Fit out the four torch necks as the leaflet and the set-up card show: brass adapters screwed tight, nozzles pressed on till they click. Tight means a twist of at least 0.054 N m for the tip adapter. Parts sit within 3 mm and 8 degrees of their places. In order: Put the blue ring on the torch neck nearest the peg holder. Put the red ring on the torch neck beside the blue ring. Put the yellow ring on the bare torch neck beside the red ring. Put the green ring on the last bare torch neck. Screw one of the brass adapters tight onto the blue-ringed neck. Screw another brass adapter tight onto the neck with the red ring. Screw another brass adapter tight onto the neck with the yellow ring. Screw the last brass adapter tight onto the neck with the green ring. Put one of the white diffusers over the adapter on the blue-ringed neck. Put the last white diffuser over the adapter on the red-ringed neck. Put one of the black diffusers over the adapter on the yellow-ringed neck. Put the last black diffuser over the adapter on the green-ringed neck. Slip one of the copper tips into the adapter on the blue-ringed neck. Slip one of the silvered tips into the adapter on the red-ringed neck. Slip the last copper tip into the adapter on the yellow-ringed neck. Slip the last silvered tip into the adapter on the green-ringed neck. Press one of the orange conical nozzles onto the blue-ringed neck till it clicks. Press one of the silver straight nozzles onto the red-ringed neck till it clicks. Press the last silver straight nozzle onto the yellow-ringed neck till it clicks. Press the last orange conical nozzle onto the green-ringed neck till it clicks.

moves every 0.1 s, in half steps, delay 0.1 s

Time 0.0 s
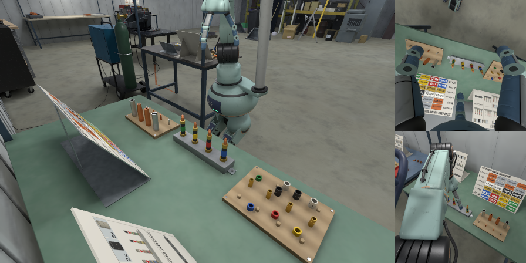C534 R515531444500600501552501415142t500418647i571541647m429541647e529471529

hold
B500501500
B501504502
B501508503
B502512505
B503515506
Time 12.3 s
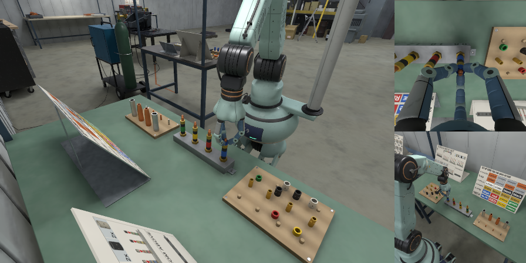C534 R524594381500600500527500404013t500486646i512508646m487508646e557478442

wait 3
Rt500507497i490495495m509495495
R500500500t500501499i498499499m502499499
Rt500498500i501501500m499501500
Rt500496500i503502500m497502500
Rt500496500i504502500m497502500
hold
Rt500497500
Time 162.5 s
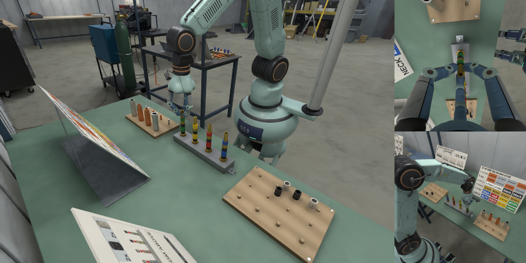C534 R487589417500600500597500524012t500486647i512507647m488506647e549477453

Rt500501499i499499499m502499499
Rt500505496i493496495m508496495
R500502500500508500500t500510493i486492490m515492490
R500500500500542500500t500516491i479488486m521488485
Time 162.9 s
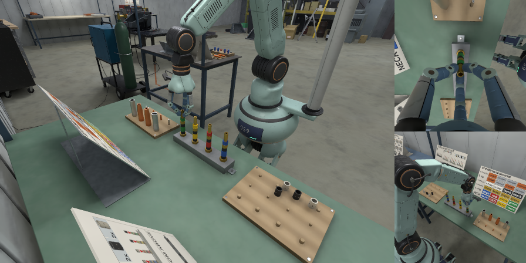C534 R487589417500600500596500528009t500488646i511506647m489506647e549477453

R500500500500580500500t500518490i478487484m523487483
R500498500500596500500m522487484
R500498500499600498500
R500498500497598500500
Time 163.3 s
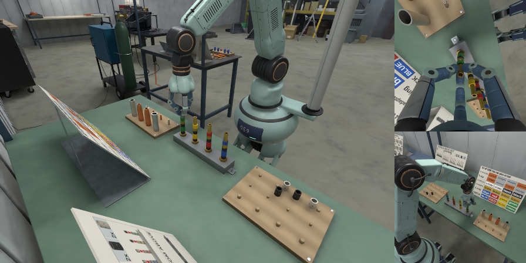C534 R487589417500600500595500470006t500489646i511505646m491505646e549477453

R501498502500598500500i477489485
R501498502500600500500
R500498500500600500500
R500498500500598500500
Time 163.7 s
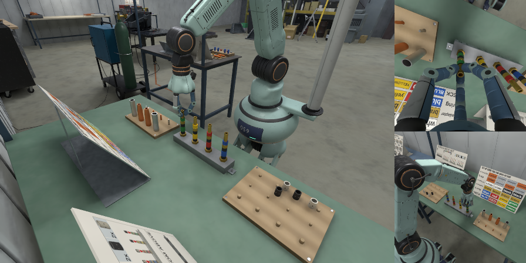C534 R487589418500600500549500413006t500489646i511505646m491506646e549477453

R500498500499598498500
R500498500497600500500
R500498500498600501500
R502498499500598500500
